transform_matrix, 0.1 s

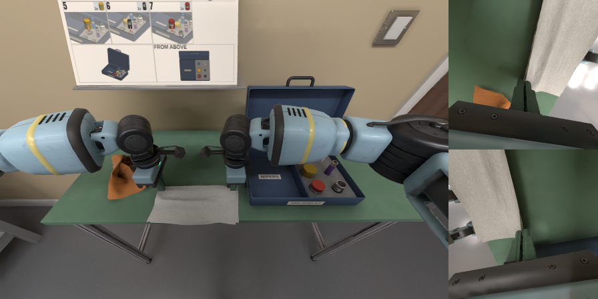R 484 -29 36, -2 0 -100, 100 1 -2, 2. L 482 203 36, -2 0 -100, -100 -1 2, 2. Base. Head 0 44. Camera 217 0 457, 72 0 -69, 0 -100 0
right matrix: -0.014 1.000 -0.025 0.484 1.000 0.014 0.000 -0.029 0.000 -0.025 -1.000 0.036; gripper: 0.002
left matrix: 0.010 -1.000 -0.024 0.482 -1.000 -0.010 -0.002 0.203 0.002 0.024 -1.000 0.036; gripper: 0.002
base: 0.000 0.000 0.000
head: 0.002 0.768

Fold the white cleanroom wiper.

right matrix: -0.014 1.000 -0.017 0.520 1.000 0.014 0.001 -0.029 0.001 -0.017 -1.000 0.025; gripper: 0.003
left matrix: 0.010 -1.000 -0.018 0.518 -1.000 -0.010 -0.002 0.203 0.002 0.018 -1.000 0.025; gripper: 0.003
